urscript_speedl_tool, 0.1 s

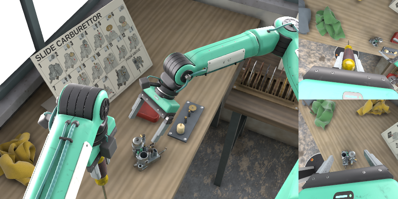R -22 901 665, -48 80 -37, -62 -1 78, 100. L -113 722 424, 4 100 -2, 41 0 91, 31. Base. Camera 1053, -1 76 65, 100 1 0

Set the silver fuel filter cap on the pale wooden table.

speedl(in_tool([0.006, 0.020, 0.031, 0.04, -0.70, -0.08]), a=5) # right
rq_move(23) # right
speedl(in_tool([0.003, -0.029, -0.006, 0.00, 0.00, 0.00]), a=5) # left
rq_move(255) # left
set_base([0.000, 0.000, 0.00])
